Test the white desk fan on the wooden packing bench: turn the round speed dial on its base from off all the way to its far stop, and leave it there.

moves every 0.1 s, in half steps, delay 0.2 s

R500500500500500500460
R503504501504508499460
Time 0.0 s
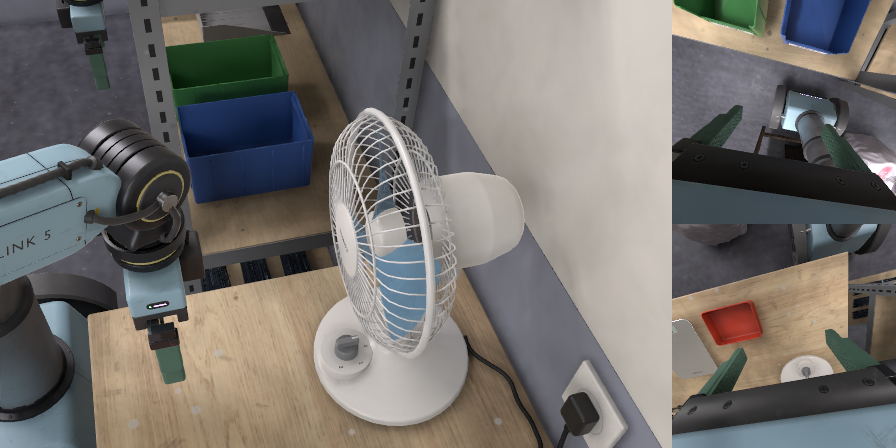C548 R464655352500600500472500596110e412583301 L411686500500600499527499404110e364660551

R511510502512522497460
R514514503519530497460
R514516503522532500466
R515518505523532502500
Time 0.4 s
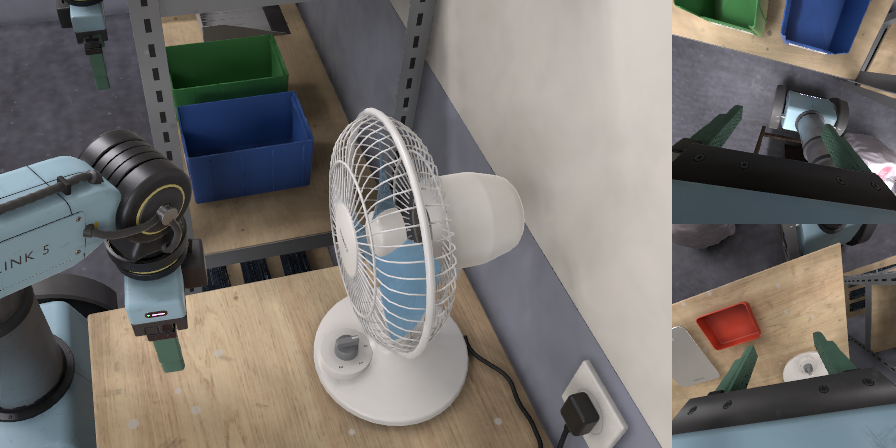C548 R466657352502600506483494598071e411585300 L411686500500600499527499404110e364660551

R515518505521530503500
R515518505522530505500
R515518505523530506500
R515518505524528508500
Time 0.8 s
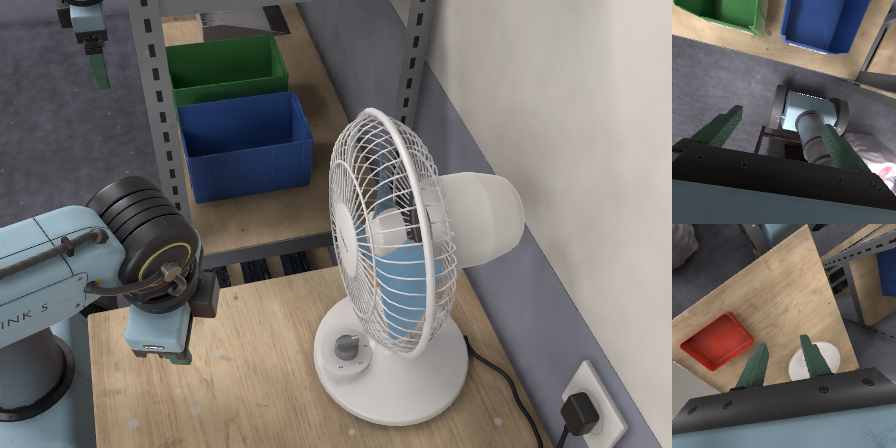C548 R469661353504597523507477597045e409592296 L411686500500600499527499404110e364660551

R518518505524528508500
R519518504524528508500
R519518504524528508500
R522518505524528508500
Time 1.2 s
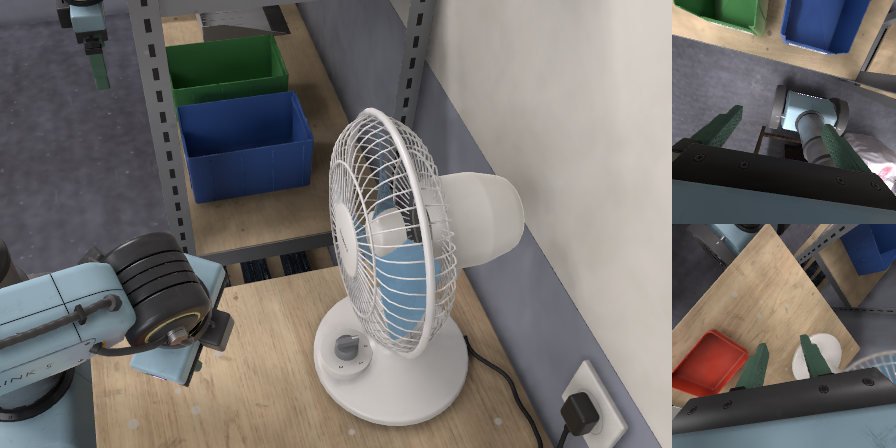C548 R473665354505592540530461587045e408597294 L411686500500600499527499404110e364660551

R524518503523528509500
R526518502523528509500
R527518504523526509500
R528520506523528509500
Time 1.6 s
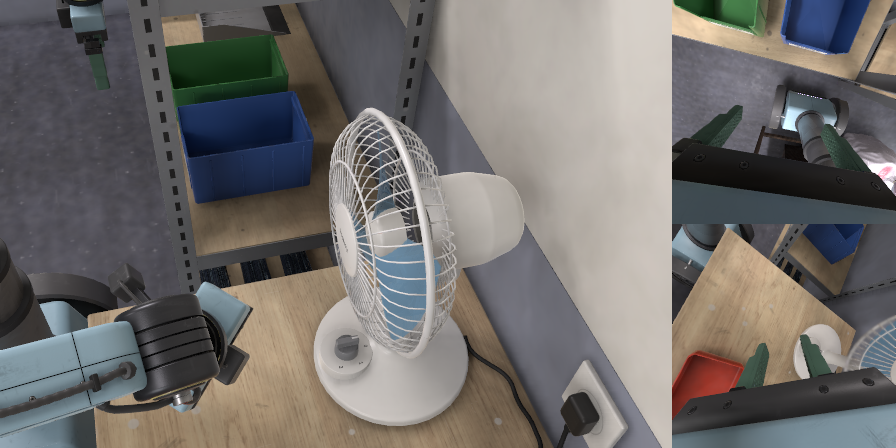C548 R478669355509583555550449570045e408602293 L411686500500600499527499404110e364660551

R529520505523528509500
R529518505524528511500
R529518505524528511500
R530520506522528512500
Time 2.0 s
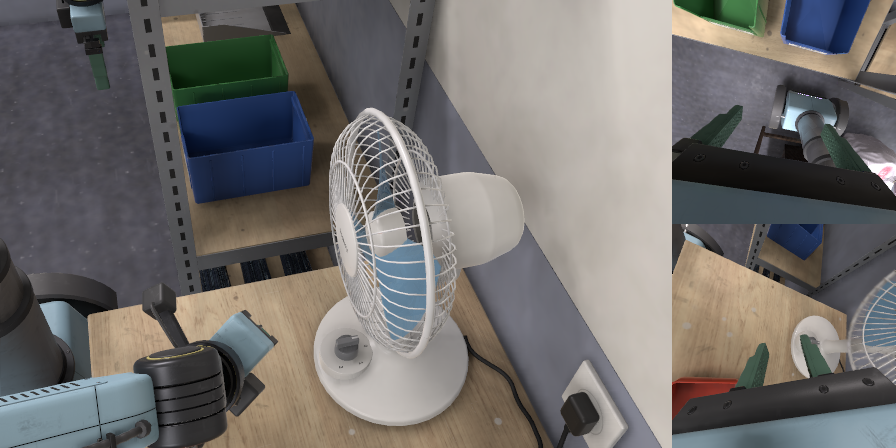C548 R484673356516573566567443547045e410607292 L411686500500600499527499404110e364660551

R529522507522526515500
R529520507522524515500
R530520506523526516500
R529520507524524518500
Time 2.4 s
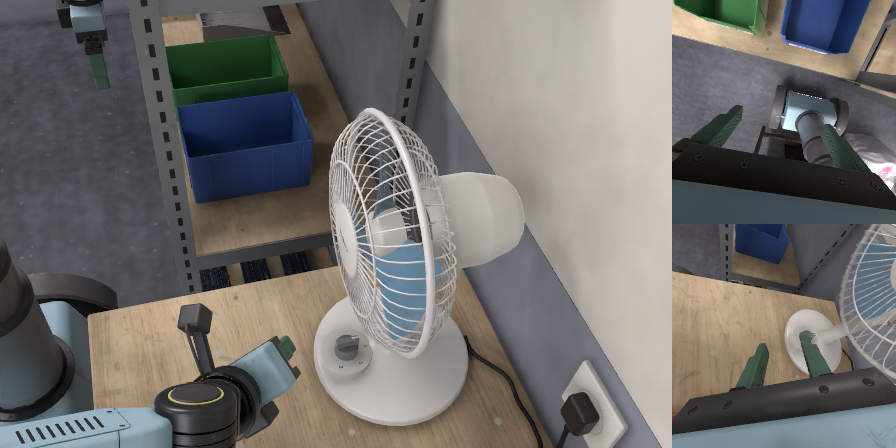C548 R490677358523563574580445522045e412615293 L411686500500600499527499404110e364660551

R529520507524522518500
R529520507524522518500
R529520507523520521500
R527520508524518522500
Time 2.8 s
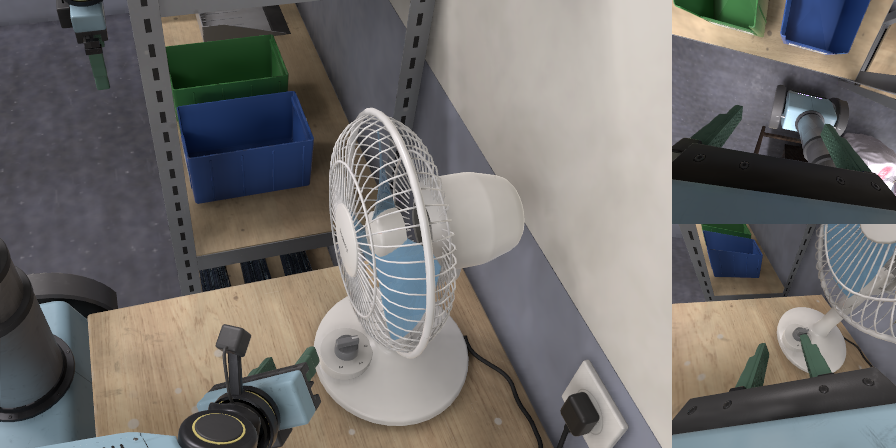C548 R497682359529552580589455497045e414624294 L411686500500600499527499404110e364660551

R527518508524518522500
R527518508524516525500e510554519
R527518508524514525500e511562524
R526520507524512525500e512564528
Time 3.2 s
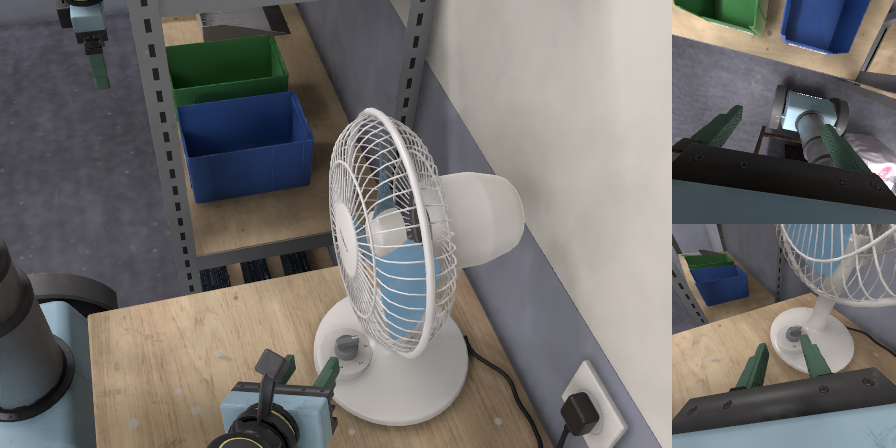C548 R503686361532542585594474477045e417635297 L411686500500600499527499404110e364660551

R526518507523510528500e515562533
R520514506516508521500e512544528
R509506503507504507500
R500500500
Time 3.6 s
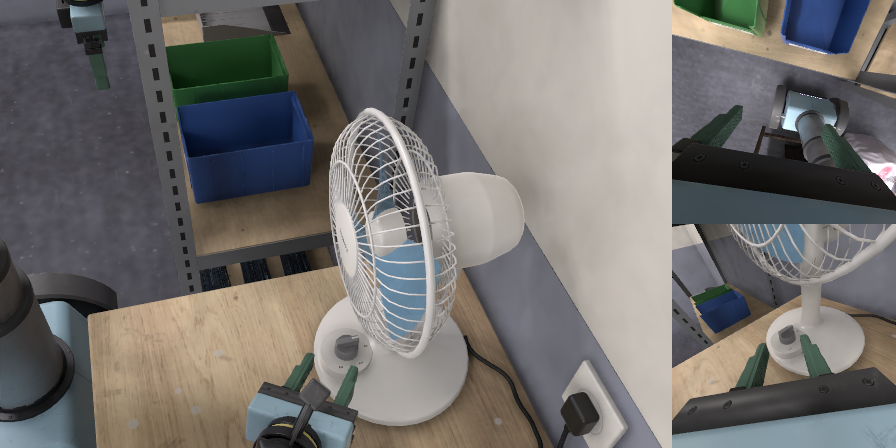C548 R509690362532533589594498467045e420649303 L411686500500600499527499404110e364660551

hold
hold
R507508517
R516522542
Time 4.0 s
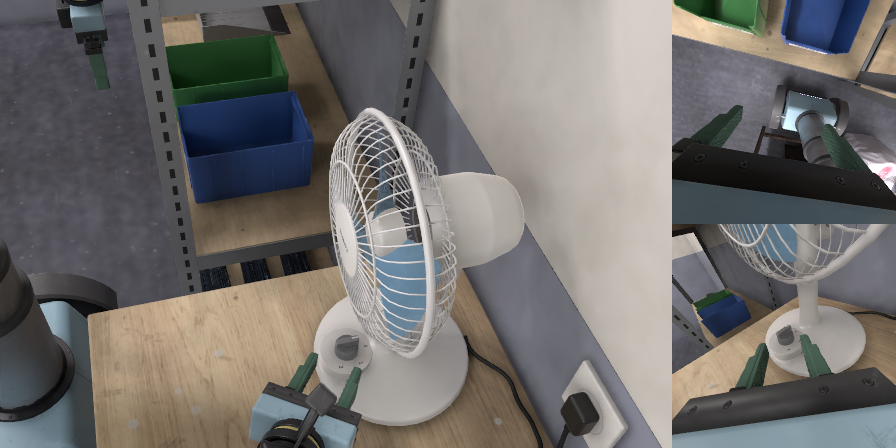C548 R509690362533532589594500466045e421651305 L411686500500600499527499404110e363660551

R519526554
R518522548498498501495
R511516536
R508514526500500500495
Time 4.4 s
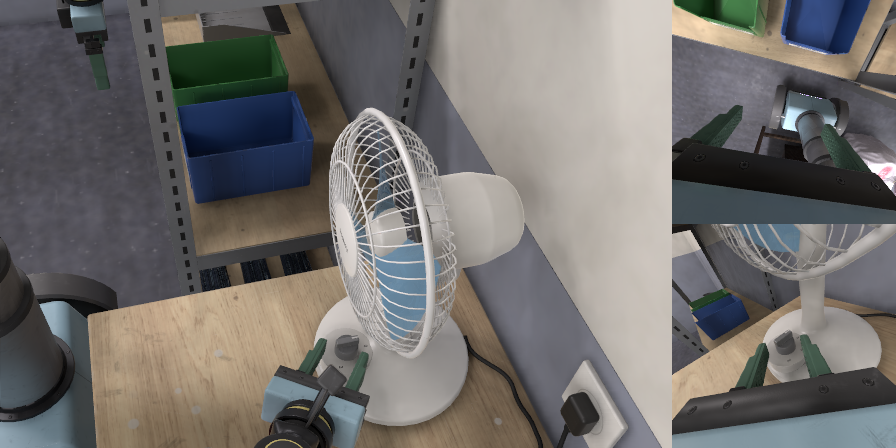C548 R513694371532532589594500466044e424655309 L411686500500600499527499404110e364660551

R505508516
R502504506500500500495
hold
R499500498500500500495
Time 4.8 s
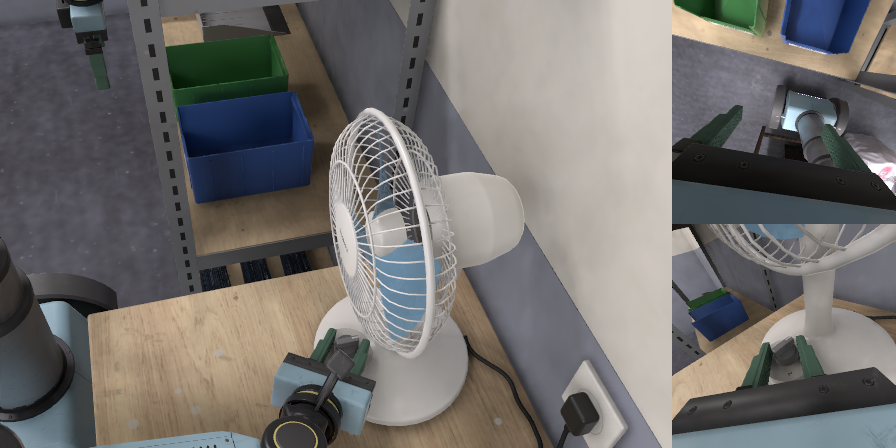C548 R514697376532532589594500466030e426658313 L411686500500600499527499404110e364660551

hold
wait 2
R502500499500510500500
R502502499500526500500
R503502498500534500500
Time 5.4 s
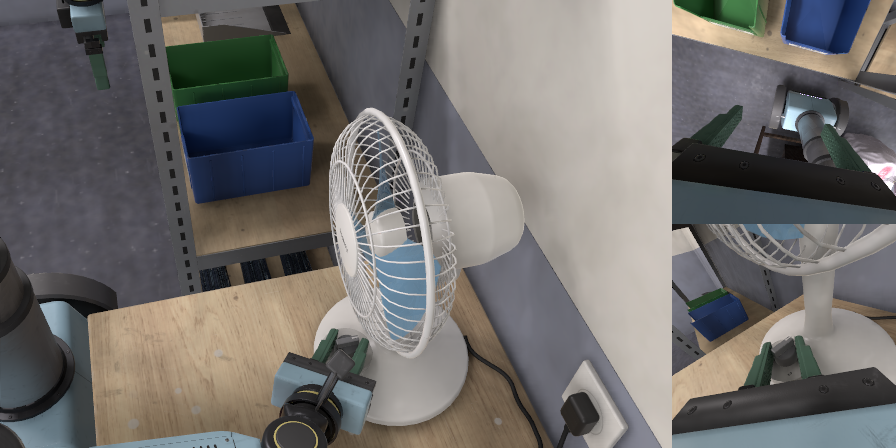C548 R514697376532532589594500466030e427658313 L411686500500600499527499404110e363660551

R502502496500536500500
R502504496500536500500
R502504496498536501500
R502504496498536501500
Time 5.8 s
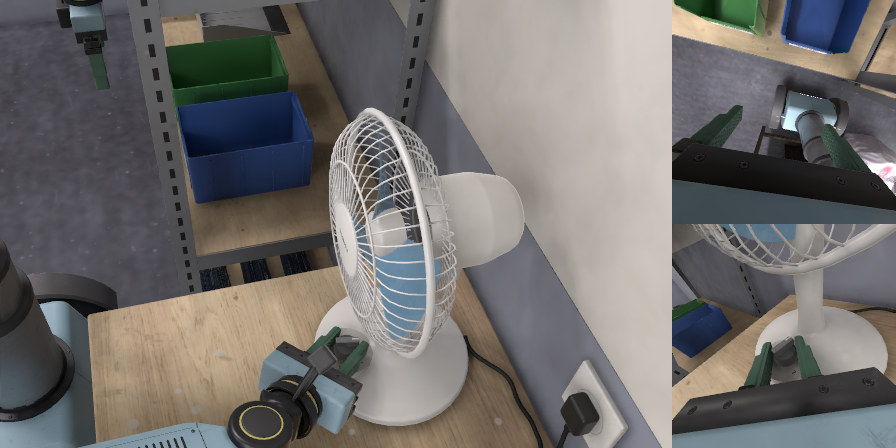C548 R515697376552532579584500445030e419657308 L411686500500600499527499404110e363660551

R502504496498536501500
R502504496498534501500
R502504496497534499500e518472495
R502504496497536499500
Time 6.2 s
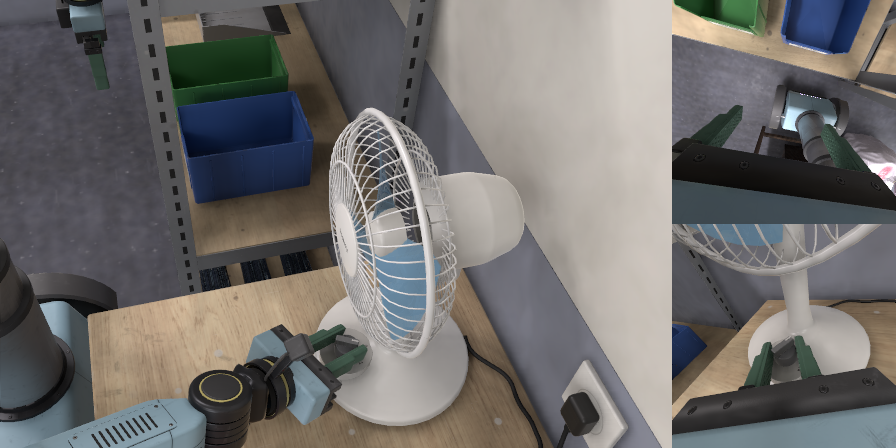C548 R515696375570532564567500426030e417652304 L411686500500600499527499404110e363660551

R502504496497536499500
R502504496497536499500
R501504494498536501500
R502504496498536501500
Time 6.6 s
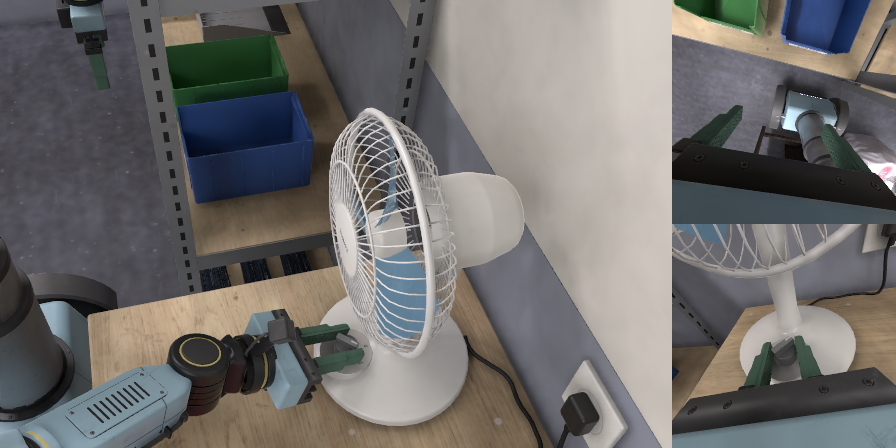C548 R516696375586532539541500409030e421649304 L411686500500600499527499404110e364660551

R501504497498536501500
R501504497497536499500
R501504497497536499500
R501504497497534499500e518538541
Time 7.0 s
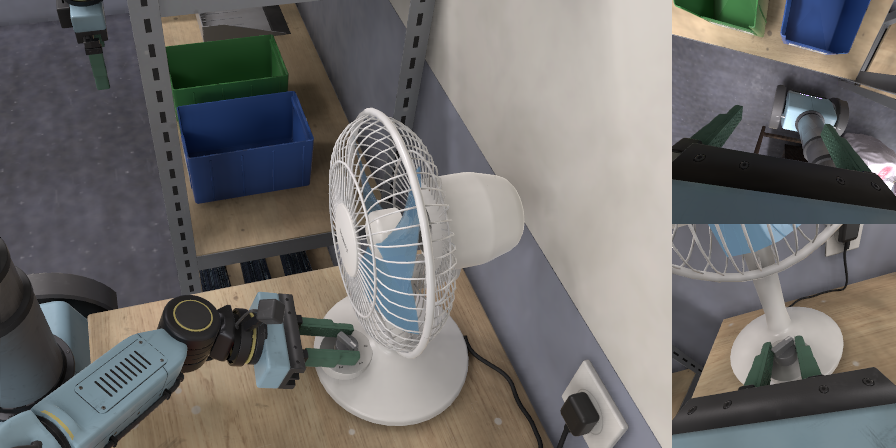C548 R516696374594533514514501401030e423655309 L411686500500600499527499404110e364660551

R500504500498534501500
R500504500498536501500
R500504500498536501500
R500502500498536501500
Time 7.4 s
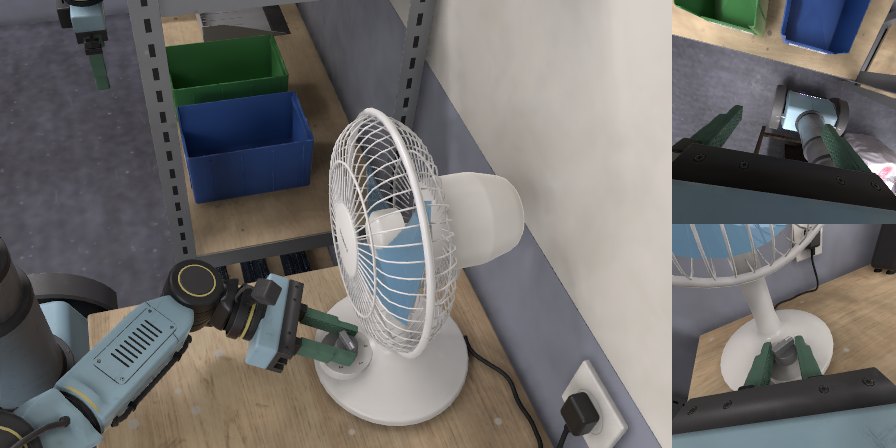C548 R516696373594532487487501401031e426664317 L411686500500600499527499404110e364660551

R501502502497534499500
R501502502497534499500e508538567
R501500504498534501500e499546575
R501500504500534500500e495546583
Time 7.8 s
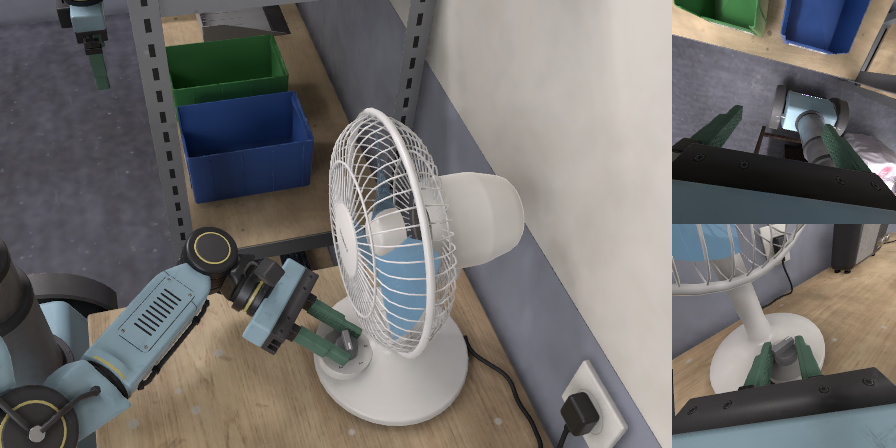C548 R516697372586532461459501409031e429672330 L411686500500600499527499404110e364660551

R502500506500534500500e495538587
R502498506500534500500e497530590
R502498506500534500500e499522589
R502498506500530500500e502514583
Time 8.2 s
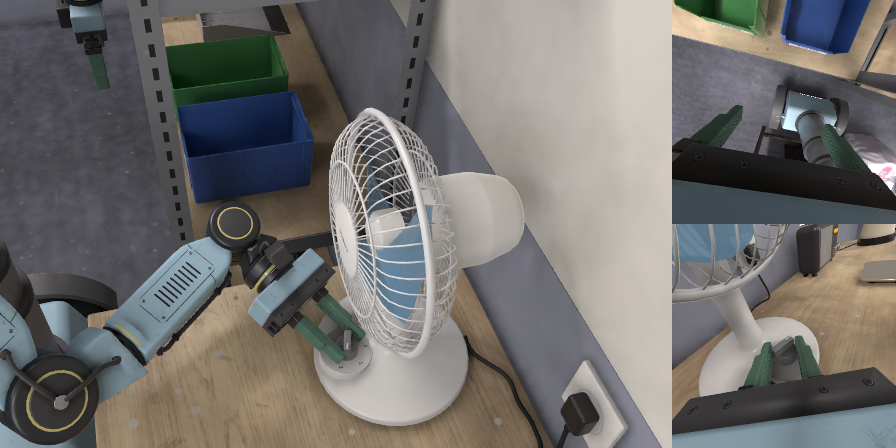C548 R515697371574532441438500422031e429681347 L411686500500600500527499404110e364660551

R503498508500524500500e503506570
R503498508500514500500e504502546
R501498509502508499500
hold
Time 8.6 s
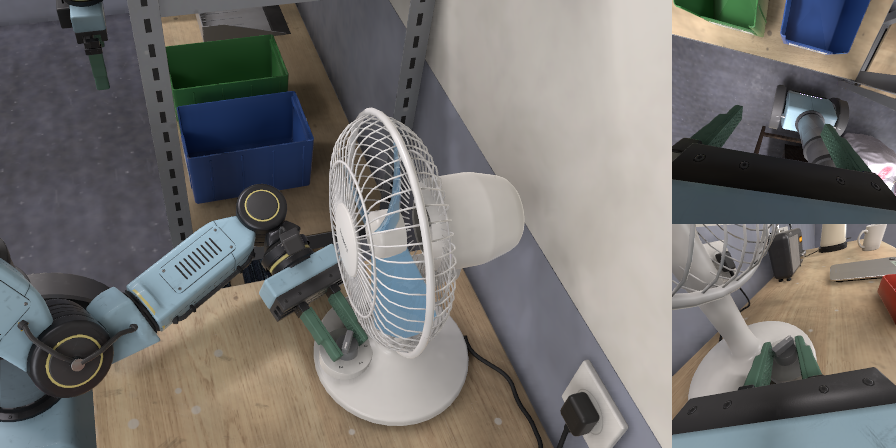C548 R515697371556532423419499441031e429685363 L411686500500600500527499404110e364660551

hold
hold
R500500500500500500500
hold
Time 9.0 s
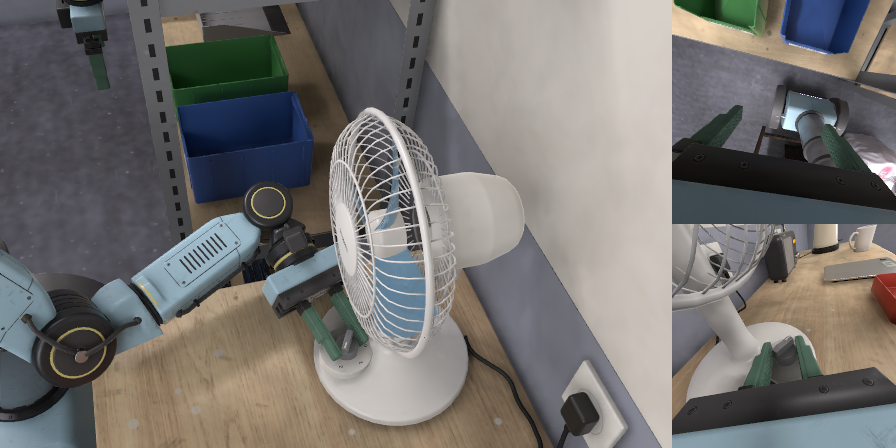C548 R515697371553532422417499444031e429685366 L411686500500600499527499404110e364660551

hold
hold
R500500500500500500514
hold
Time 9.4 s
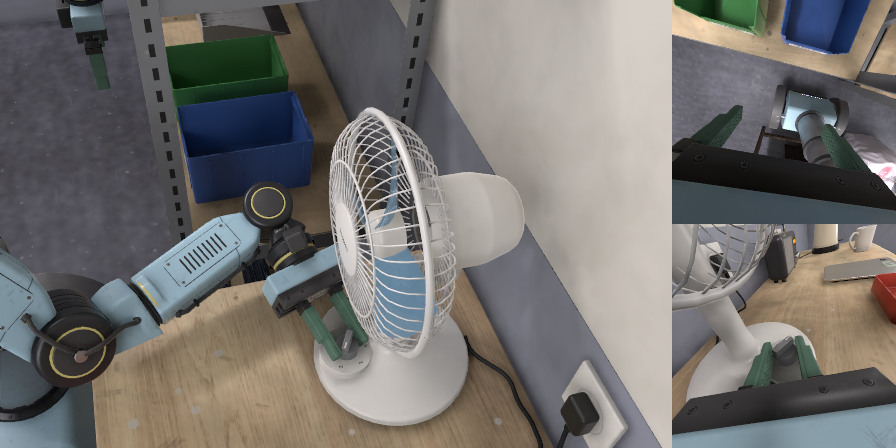C548 R515697371553532422417499444031e429685366 L411686500500600499527499404110e364660551

hold
hold
R498496508500498500500
R489488524502492499500e485510510
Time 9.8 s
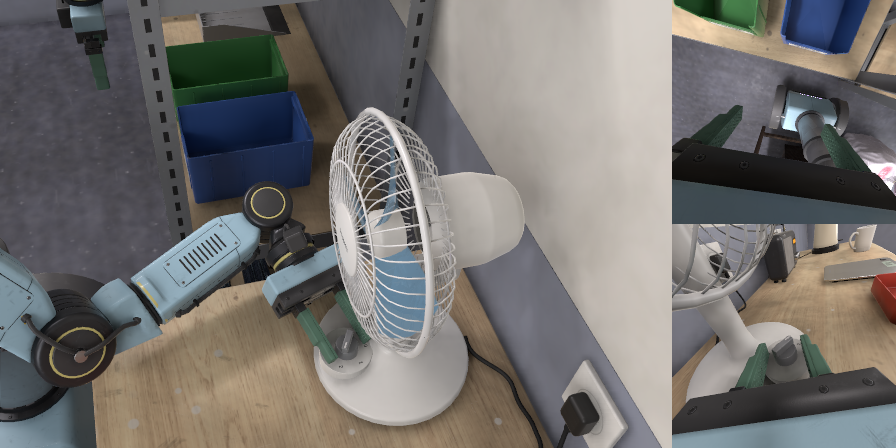C548 R515697371553532422417499444045e429685366 L411686500500600499527499404110e364660551

R479478538502488499500e474516515
R469466544500486500500e470518520
R463458546498486501500e465520523
R457450548500486500500e458522535
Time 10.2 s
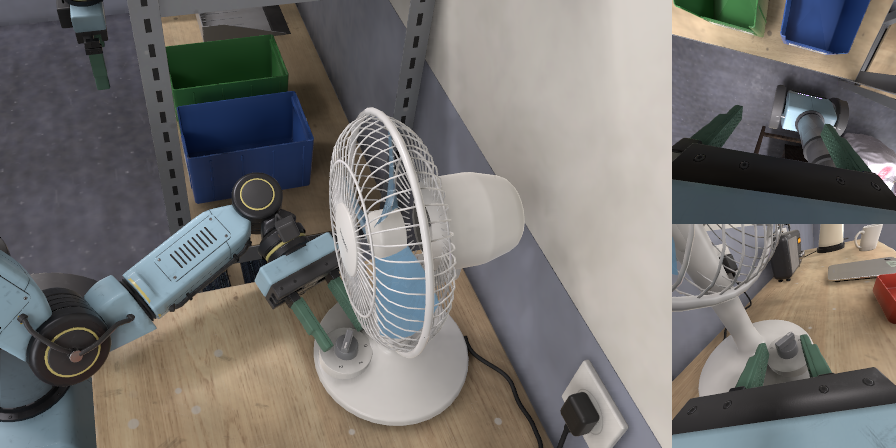C548 R513695374556533424420500441045e426687368 L411686500500600499527499404110e364660551

R453446545499486498500e450522545
R455450537499488498500e455516534
R464462526500490500500
R482482512
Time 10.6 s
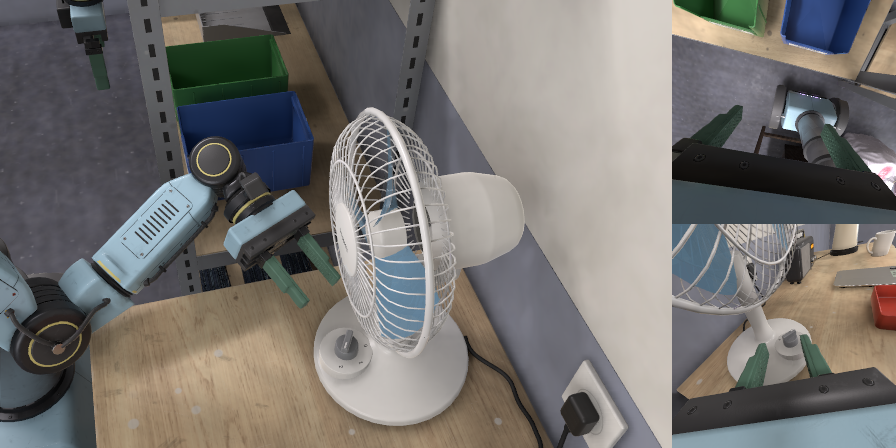C548 R503684385565533431427500431045e416691375 L411686500500600499527499404110e364660551

R497496502
hold
hold
hold
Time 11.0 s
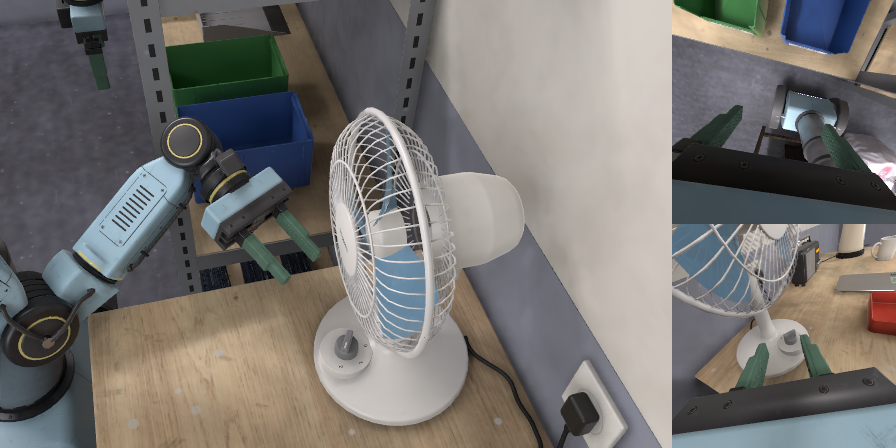C548 R498679388568533434431500428045e413693377 L411686500500600499527499404110e364660551

hold
hold
hold
hold
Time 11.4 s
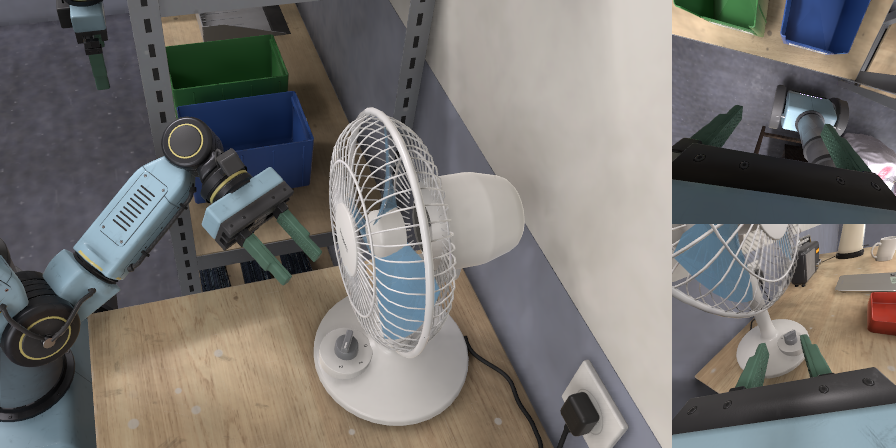C548 R498679388568533434430500428045e413692377 L411686500500600499527499404110e364660551

hold
hold
hold
hold
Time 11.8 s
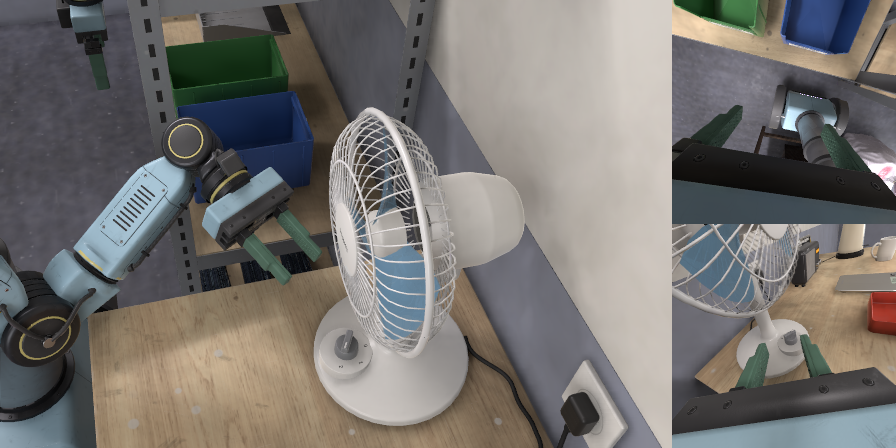C548 R498679388568533434430500428045e413692377 L411686500500600499527499404110e364660551

hold
hold
hold
hold
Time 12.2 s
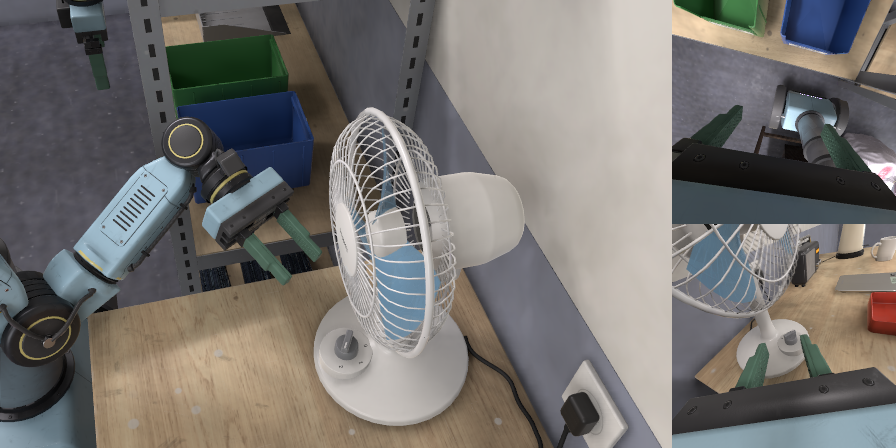C548 R498679388568533434430500428045e413692377 L411686500500600499527499404110e364660551

hold
hold
hold
hold
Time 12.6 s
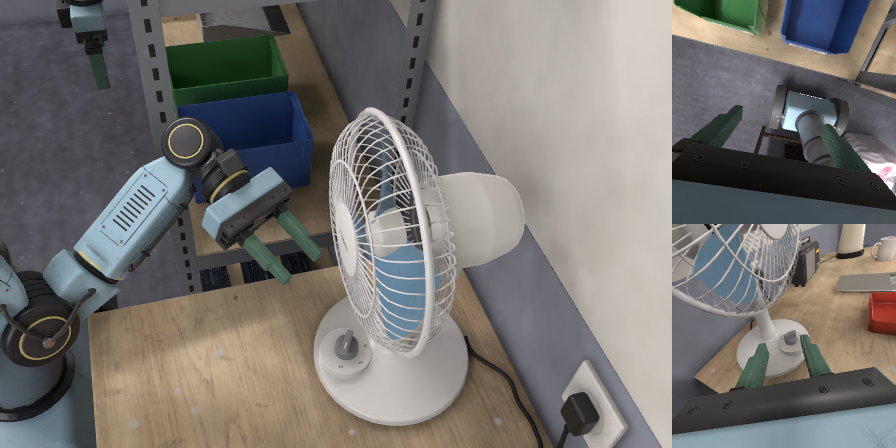C548 R498679388568533434430500428045e413692377 L411686500500600499527499404110e364660551

hold
hold
hold
hold
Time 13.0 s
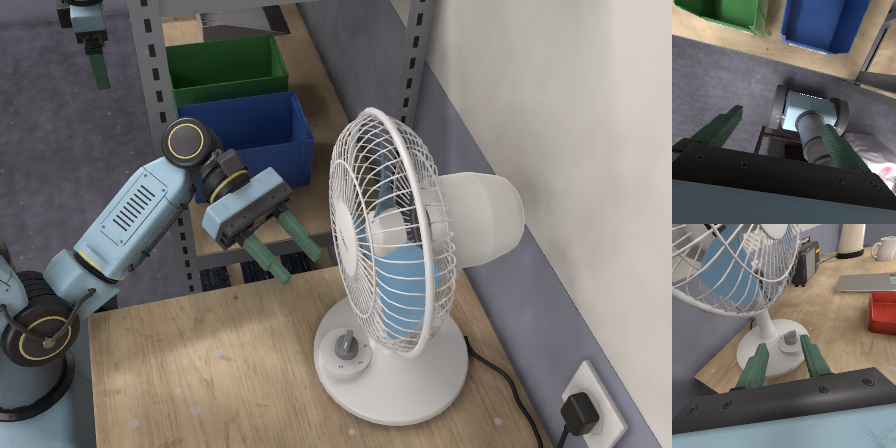C548 R498679388568533434430500428045e413692377 L411686500500600499527499404110e364660551

hold
hold
hold
hold
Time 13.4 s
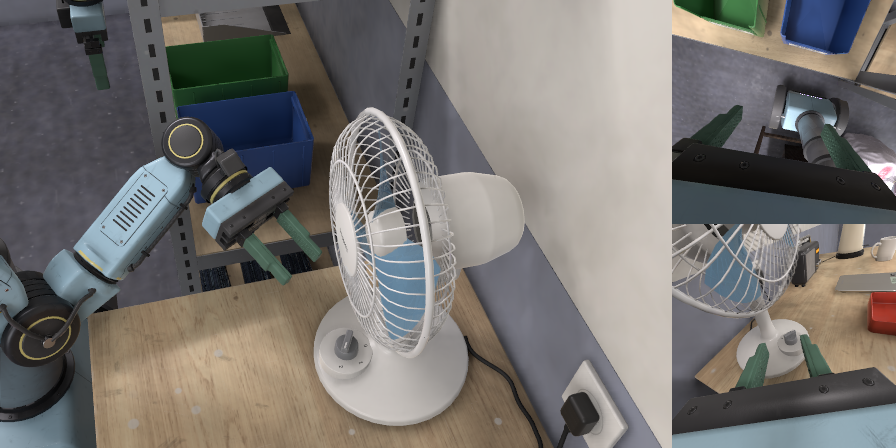C548 R498679388568533434430500428045e413692377 L411686500500600499527499404110e364660551

done
